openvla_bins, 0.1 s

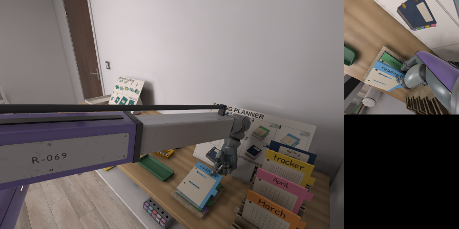R 162 236 622, -65 61 -45, 29 75 59, 0, tips 14 39 122, 23 53 121, 7 56 123, -8 28 64, -17 31 56. Base. Camera 517, 1 -92 -38

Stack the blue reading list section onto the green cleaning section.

128 131 129 128 128 128 0 128 128 128 128 128 128 128 128 128 128 128 128 128 128 128 128 128 128
